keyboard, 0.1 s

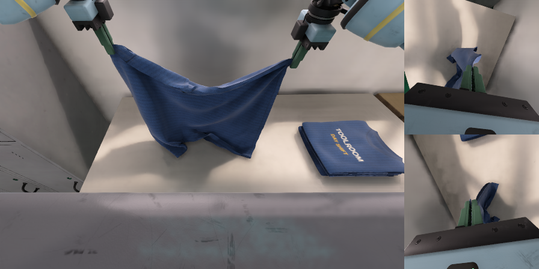R 290 250 482, 0 99 12, 0 12 -99, 4. L -268 206 481, 1 99 11, -1 -11 99, 4. Base. Head 0 52. Camera 1432, 0 79 62, 100 0 0

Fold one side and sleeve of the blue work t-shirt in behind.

R> d1 r15 w1 x2 L> a5 r9 w1 i1 x4
